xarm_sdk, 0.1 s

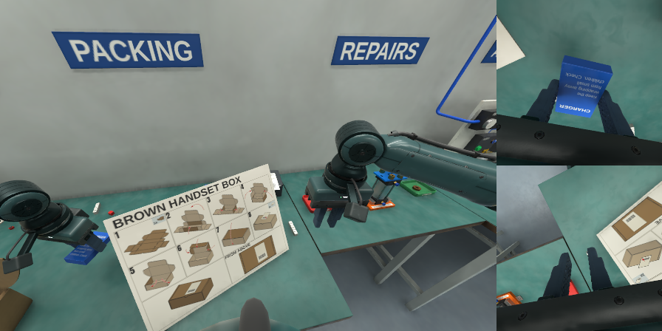R 372 -172 221, 1 0 -100, -4 100 0, 24. L 352 441 121, 15 4 -99, 7 100 5, 54. Base. Camera 117 3 554, 82 2 -57, 3 -100 0
right.set_servo_cartesian([372.2, -171.8, 220.9, -179.9, 0.5, -177.4])
right.set_gripper_position(184)
left.set_servo_cartesian([351.8, 441.5, 121.1, 177.1, 8.2, 175.6])
left.set_gripper_position(415)
base.move(0.0, 0.0, 0.0)

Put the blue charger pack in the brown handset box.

left.set_servo_cartesian([289.6, 428.7, 125.1, 177.8, 6.3, 177.1])
left.set_gripper_position(385)
